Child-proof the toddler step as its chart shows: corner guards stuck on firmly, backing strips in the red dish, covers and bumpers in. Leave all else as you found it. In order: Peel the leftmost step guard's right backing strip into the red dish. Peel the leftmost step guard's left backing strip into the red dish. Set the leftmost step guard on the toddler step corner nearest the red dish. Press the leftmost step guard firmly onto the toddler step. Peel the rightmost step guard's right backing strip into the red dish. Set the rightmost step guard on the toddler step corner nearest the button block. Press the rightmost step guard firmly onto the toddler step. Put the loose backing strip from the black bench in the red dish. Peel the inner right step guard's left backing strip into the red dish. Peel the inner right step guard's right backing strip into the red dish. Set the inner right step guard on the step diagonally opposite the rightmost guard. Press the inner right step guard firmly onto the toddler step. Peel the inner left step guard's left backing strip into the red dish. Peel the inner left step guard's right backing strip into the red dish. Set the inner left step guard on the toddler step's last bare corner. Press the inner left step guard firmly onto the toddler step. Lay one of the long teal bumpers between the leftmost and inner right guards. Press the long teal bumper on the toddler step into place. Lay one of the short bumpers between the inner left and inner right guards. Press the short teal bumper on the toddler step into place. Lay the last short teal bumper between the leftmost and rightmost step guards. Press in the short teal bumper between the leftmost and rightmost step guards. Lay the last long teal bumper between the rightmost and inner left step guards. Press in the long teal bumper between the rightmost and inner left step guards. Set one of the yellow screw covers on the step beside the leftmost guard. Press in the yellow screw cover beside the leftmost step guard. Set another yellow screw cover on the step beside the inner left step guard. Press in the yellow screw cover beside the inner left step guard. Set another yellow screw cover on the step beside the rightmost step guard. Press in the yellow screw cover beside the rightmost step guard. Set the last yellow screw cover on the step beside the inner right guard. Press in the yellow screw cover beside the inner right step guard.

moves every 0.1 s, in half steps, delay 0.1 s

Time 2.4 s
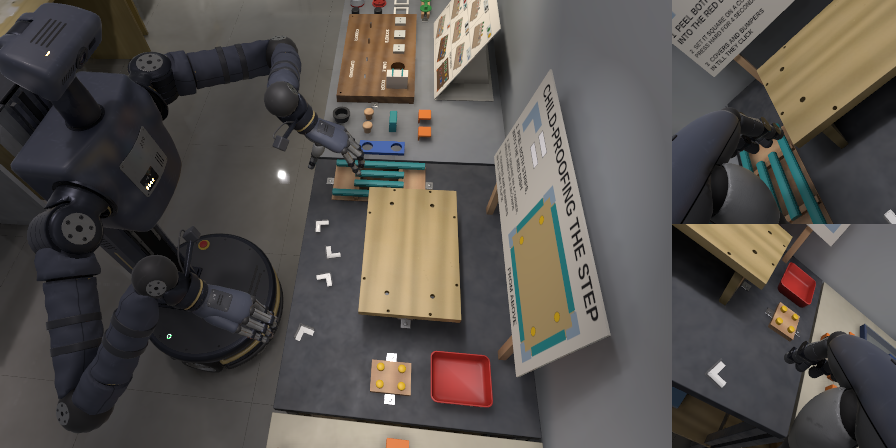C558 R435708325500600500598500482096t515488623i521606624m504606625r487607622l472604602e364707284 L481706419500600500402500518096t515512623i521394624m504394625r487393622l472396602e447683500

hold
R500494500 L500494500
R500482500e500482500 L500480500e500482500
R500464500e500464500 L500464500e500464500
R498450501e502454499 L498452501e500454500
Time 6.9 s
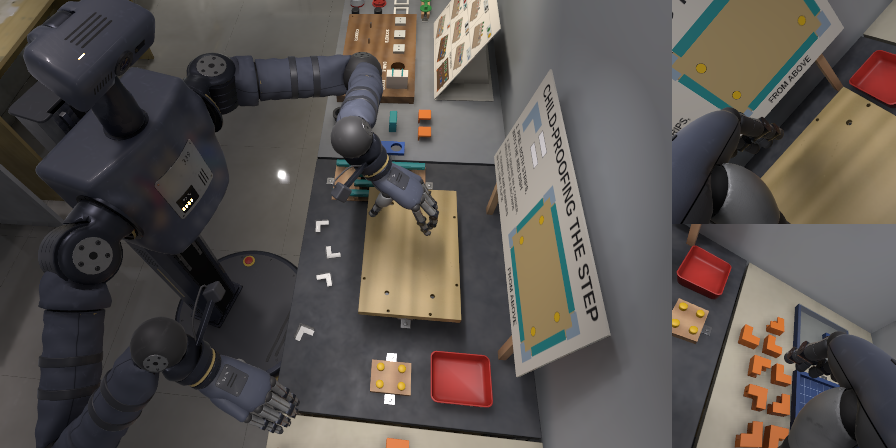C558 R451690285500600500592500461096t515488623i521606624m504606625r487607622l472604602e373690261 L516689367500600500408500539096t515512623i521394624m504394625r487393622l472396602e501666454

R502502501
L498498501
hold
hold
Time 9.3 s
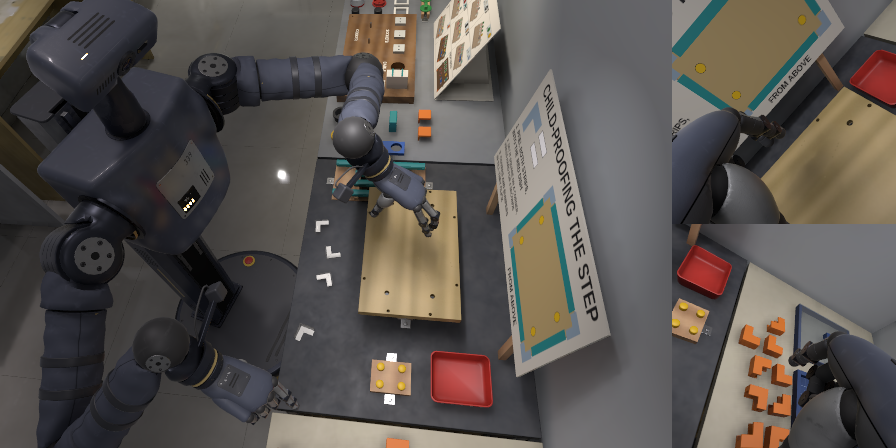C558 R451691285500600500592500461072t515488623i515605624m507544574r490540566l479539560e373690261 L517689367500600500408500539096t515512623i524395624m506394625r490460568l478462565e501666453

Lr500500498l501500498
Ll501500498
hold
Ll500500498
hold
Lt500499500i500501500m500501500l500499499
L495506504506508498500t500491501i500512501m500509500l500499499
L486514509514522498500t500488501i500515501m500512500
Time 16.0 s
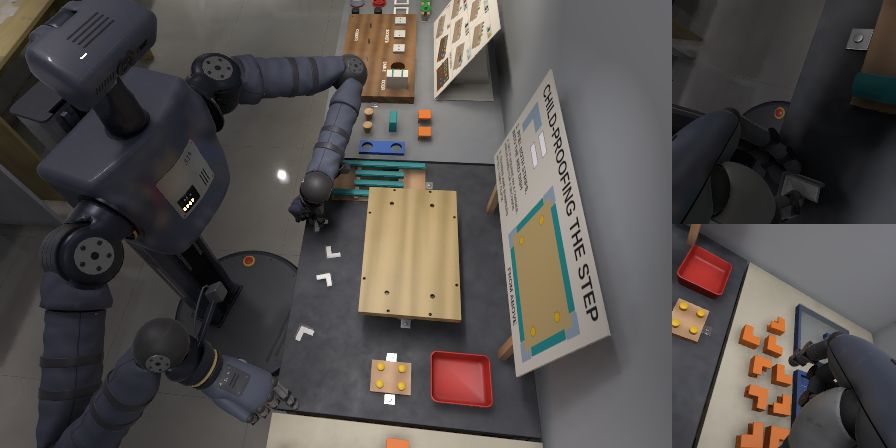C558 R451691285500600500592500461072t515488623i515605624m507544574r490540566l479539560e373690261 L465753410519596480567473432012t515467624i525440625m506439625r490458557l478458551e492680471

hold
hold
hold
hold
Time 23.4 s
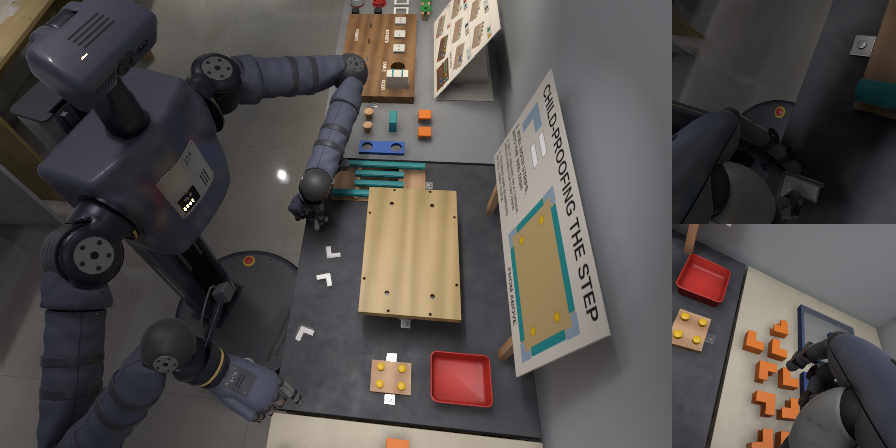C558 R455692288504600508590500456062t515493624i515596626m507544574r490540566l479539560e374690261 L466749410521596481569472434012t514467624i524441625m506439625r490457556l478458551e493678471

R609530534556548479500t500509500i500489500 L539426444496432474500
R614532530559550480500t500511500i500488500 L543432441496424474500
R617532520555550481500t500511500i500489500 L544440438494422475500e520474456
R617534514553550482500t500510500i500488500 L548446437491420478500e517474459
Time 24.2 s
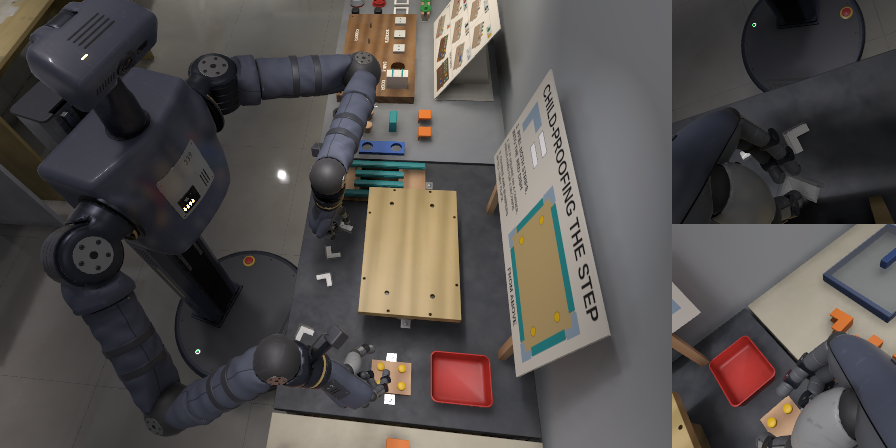C558 R504704298552565555546533418021t515519625i515565626m507544574r490540566l479539560e403714285 L485722387553583517580445524012t514467624i524441625m506439625r490457556l478458551e500668457

R616536496530538482500t500512500 L550466439481418493500
R610536498526532484500t500505499i501492498 L553468440480420496500
R589530504517522488500t502520493i504478491m500500498r500500498l500500498e545492536 L555470441479420498500
R563522508508514493500t500505499i501496499m499500500r500500499l501500500e528484510 L553472442477420501500
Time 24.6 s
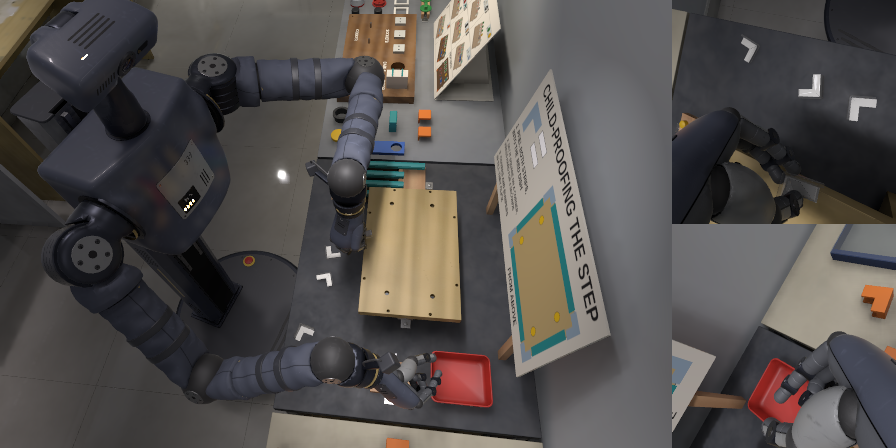C558 R530711298573544552529548418006t515531625i516559626m507544574r490540566l479539560e417717299 L496715374540585535548448571012t514467624i524441625m506439625r490457556l478458551e501666450

R530510503503506495500t501515495i502490496m500500498r500501498l500500498e514488498 L553476442476422505500
R508504500t501515494i502490495m500500497r500500497l501500497 L554478444475422508500
Rt499496502i498509503m500500501r500500501l500500501 L554482446476422510500
Rl500500502 L554482446474422510500
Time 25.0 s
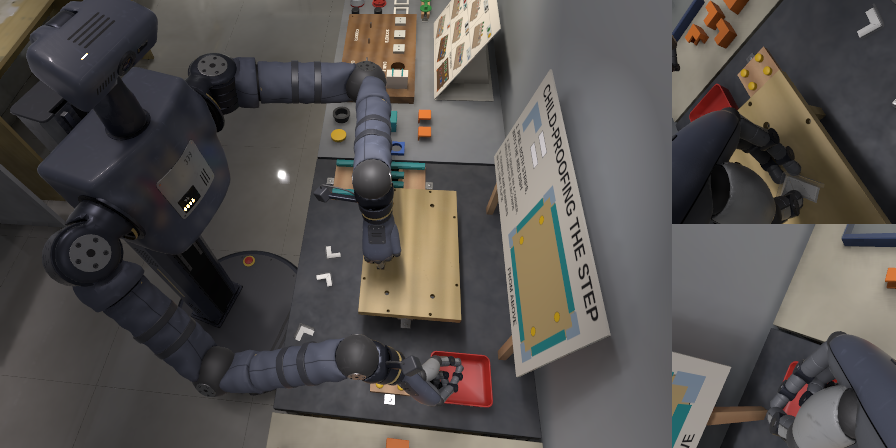C558 R538714299577540549526551418000t516540622i518550623m506544571r490540563l479539557e421715300 L508709361511593536494465593012t514467624i524441625m506439625r490457556l478458551e502666444

Rr500500502l500500502 L553486448472424513500
Rt500497501r500500501l500500501 L554488450471424515500
Ri500501500 L553492448470424518500e499510482
L554496450469426520500
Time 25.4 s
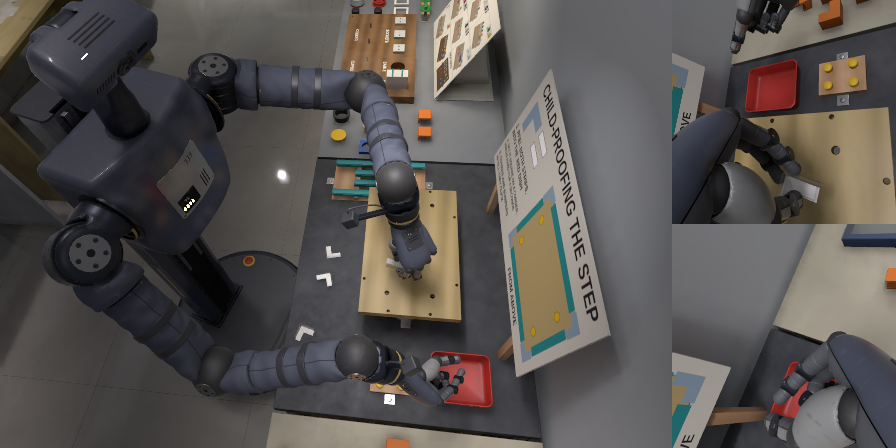C558 R538714299577540549526551418002t515535624i516559626m506544574r490540566l479539559e421715300 L517707350488597519451478584012t514467624i524441625m506439625r490457556l478458551e502668440

L552498451469426522500
L550500451468426525500
L550502451468428526500
L550506451468430526500
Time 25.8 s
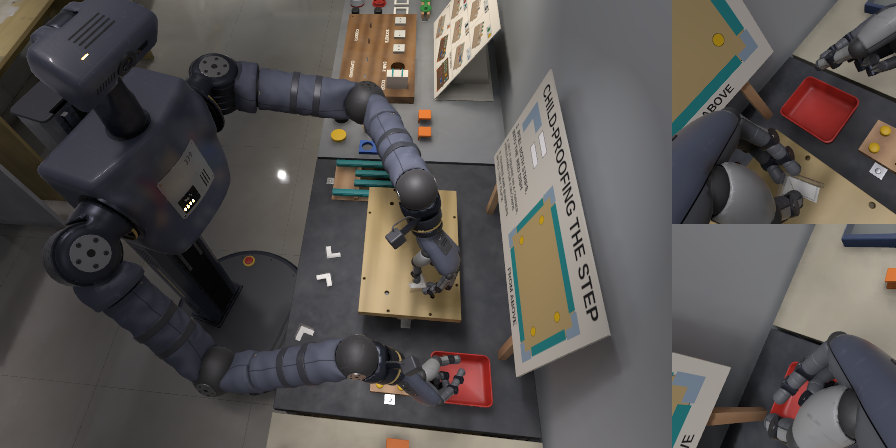C558 R538714299577540549526551418003t515534624i516559626m506544574r490540566l479539560e421715300 L528706338470594485416482551012t514467624i524441625m506439625r490457556l478458551e501672435

L547510450467430529500
L547514450468430531500e489522464
L547518450468430533500e487520458
L547520450466430533500e485520452
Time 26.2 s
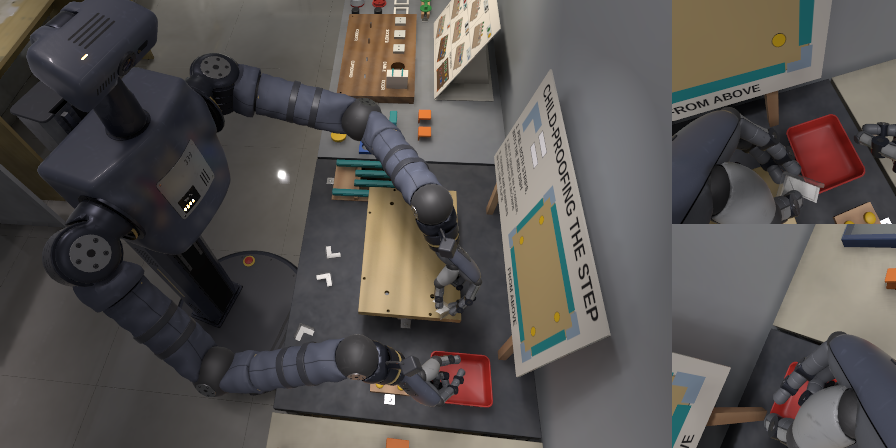C558 R538714299577540549526551418003t515534624i516559626m506544574r490540566l479539560e421715300 L540708325469577444406466505012t514467624i524441625m506439625r490457556l478458551e498678425

L543524449467432535500
L542524452469436535500
L533522458475448529500t503483494m500509495
L524518470483462520500
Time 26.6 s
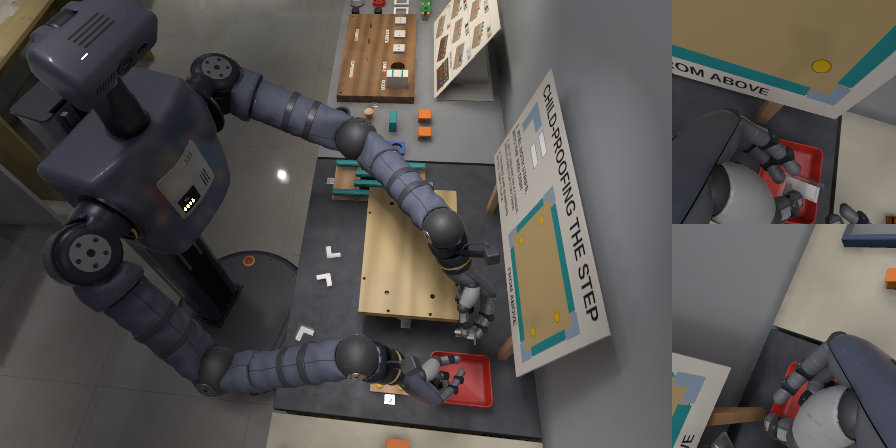C558 R538714299577540549526551418003t515534624i516559626m506544574r490540566l479539560e421715300 L548711314484557420421444476012t514467624i524441625m506439625r490457556l478458551e495681416

L512510486490480509500
L503502497497492503500
hold
hold
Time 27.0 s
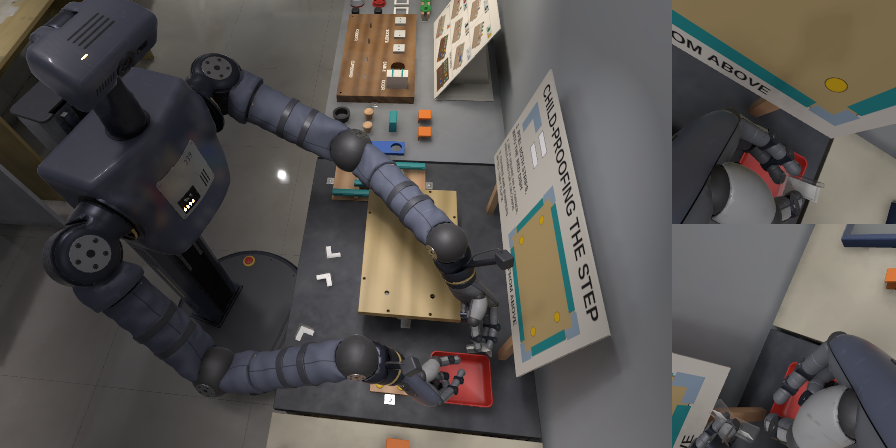C558 R538714299577540549526551418003t515534624i516559626m506544574r490540566l479539560e421715300 L552713310494549413432435468012t515467624i524441625m506440625r490457556l478458551e493682410

hold
hold
R506492521497498497500e503496495
R513488542494496495500e506490492
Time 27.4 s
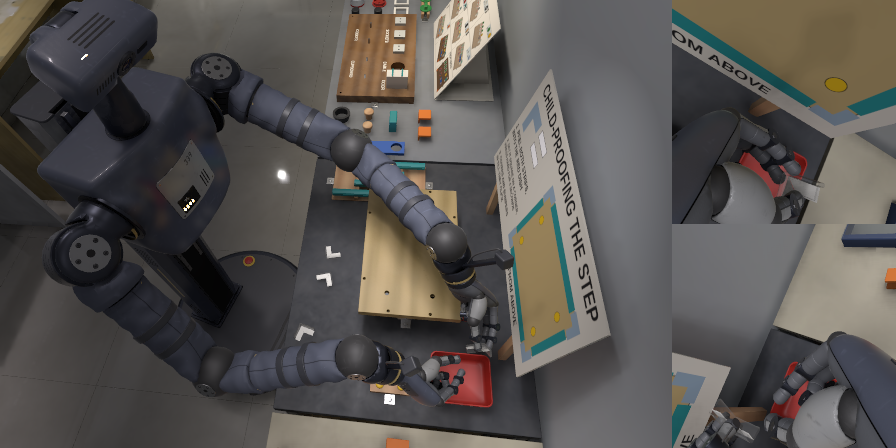C558 R538714299577540549526551418003t515534624i516559626m506544574r490540566l479539560e421715300 L552713310494549413431435468012t515467624i524441625m506440624r490457556l478458551e493682410

R519494542494496495500e512490498
R524504530e515488500
R524508518499498498500e516486497
R521504508e515484493
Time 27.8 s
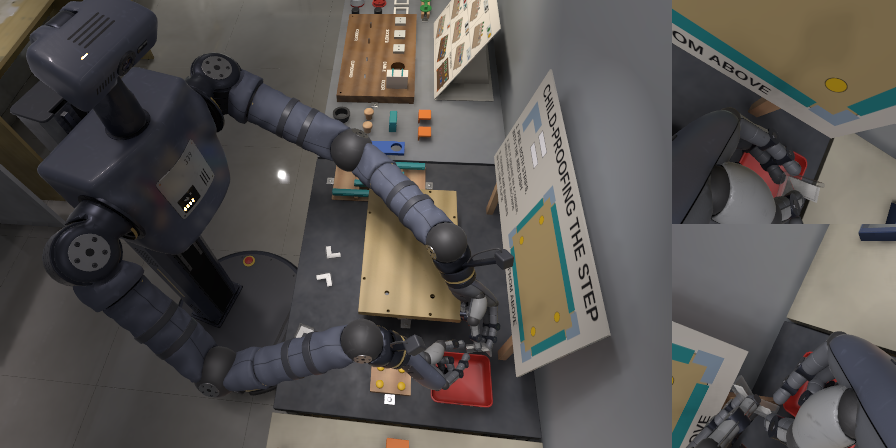C558 R542713306577539550530547417003t515534624i516559626m506544574r490540566l479539560e423713300 L552713310494549413431435468012t515467624i524441625m506440624r490457556l478458551e493682410

R511504503
R504500501
hold
Rt500505500i500496500
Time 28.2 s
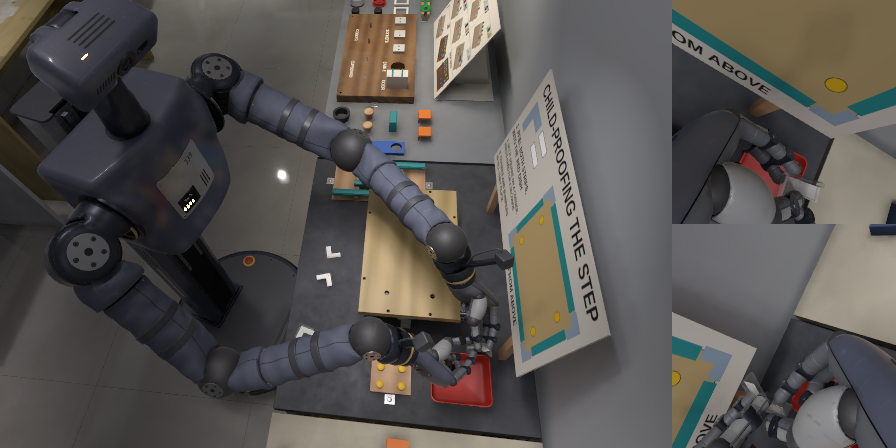C558 R545714307577539550530547417003t515534624i516559626m506544574r490540566l479539560e425711299 L552713310494549413431435468012t515467624i524441625m506440624r490457556l478458551e493682410

Ri500495500
Rt500505500i500494500
Rt500500499i501494500
Rt501504498i501496498
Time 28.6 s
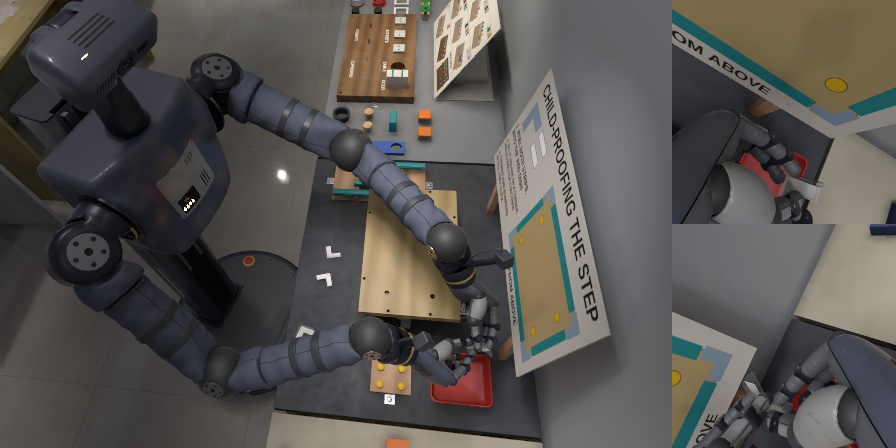C558 R545713307577539550530547417000t515537625i516556626m506544574r490540566l479539560e425711299 L552713310494549413431435468012t515467624i524441625m506440625r490457556l478458551e493682410

Rt501509497i501492496m500500497r500500498l500501498
Ri501494497r500500497l501500497
Rm500500497 Lt502482495m500508497
Rt500506498i501496498m500500497r500500497l501501497
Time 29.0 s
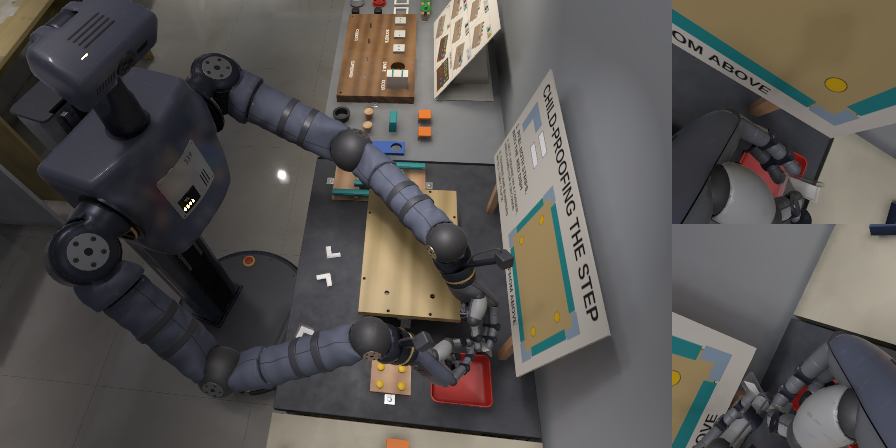C558 R545714307577539550530547417000t515538624i516554625m506544572r490540565l479539558e425711299 L552713310494549413431435468012t515467624i524441625m506440624r490457556l478458551e493682410

Rt500504499i501496499m500500497r500500497l500500498
Rm500500497l500500498
Rm500500497r500501498l500501498
R498498501l500501499
